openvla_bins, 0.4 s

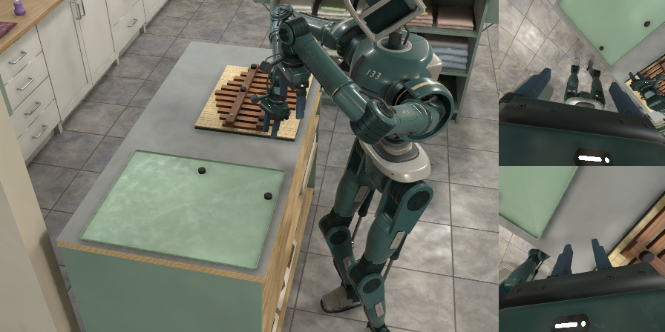R 73 -122 2055, -16 83 53, -57 -51 64, 37. L 113 -171 1557, 1 78 63, -31 -60 74, 110. Base. Camera 1297, -1 -78 -63

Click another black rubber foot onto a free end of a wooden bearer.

124 176 69 129 132 129 85 128 128 128 128 128 128 255 128 128 128
